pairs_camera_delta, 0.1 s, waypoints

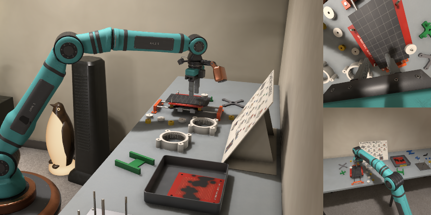R 150 -70 1816, -2 94 35, 49 -30 82, 46. Base. Camera 687, 2 -94 -35

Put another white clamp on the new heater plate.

position x=-54 y=+49 z=-66 rotation rx=-0.2 ry=+0.8 rz=+0.2 | base forward=+0 left=+0 turn_left=+0.0
